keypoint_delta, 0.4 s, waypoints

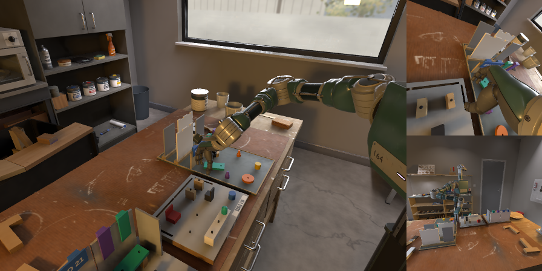R 16 565 770, -10 99 -8, -42 4 91, 57, tips 15 10 124, 24 83 126, 6 82 125, -10 41 66, -22 39 60. Base. Camera 656, 1 49 87, 100 -2 0

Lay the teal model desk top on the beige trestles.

R533525586483505515557500521t500500500i500500499m500500500r500500500l500500500 B500500500
